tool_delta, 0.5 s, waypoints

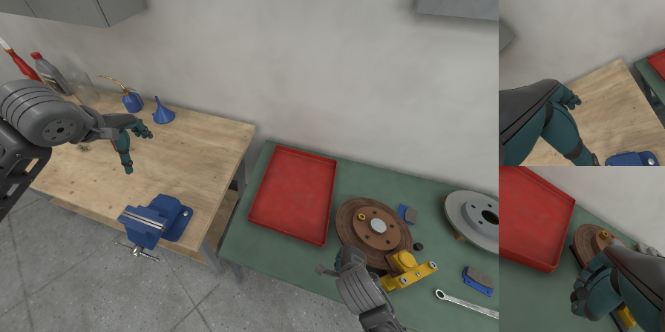R 287 704 147, 1 100 0, 58 -1 82, 17, tips 14 28 124, 23 59 126, 6 62 125, -10 43 56. L -280 383 343, 0 100 0, -7 0 -100, 96, tips 15 12 123, 21 -106 124, 4 -106 125, -13 -107 122. Base. Camera 780, 0 79 61, 100 0 0

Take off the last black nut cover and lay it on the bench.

R562481548501501469485t504514496i499490497m500496499r500500500 L500500500 B500500500
